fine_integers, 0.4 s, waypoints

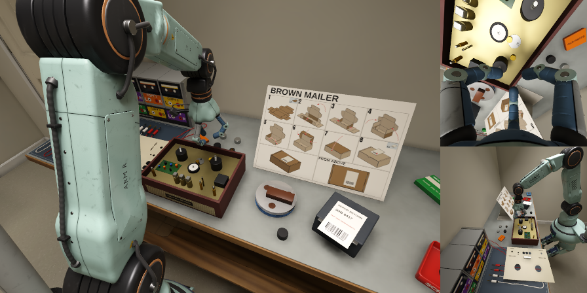R 421 32 983, -1 0 -100, 100 -9 -1, 35, tips 0 -28 133, 21 12 133, -22 13 133. Base. Camera -108 -242 1454, 69 31 -65, 33 -94 -8
42052,3202,98347,-23082,-21176,132,3513,0,-2796,13290,2052,1192,13311,-2153,1271,13259,0,0,0

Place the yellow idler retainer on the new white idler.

41973,3204,93757,-23198,-21067,159,2456,0,-2379,13309,2110,1169,13275,-2055,1215,13326,-12,7,0
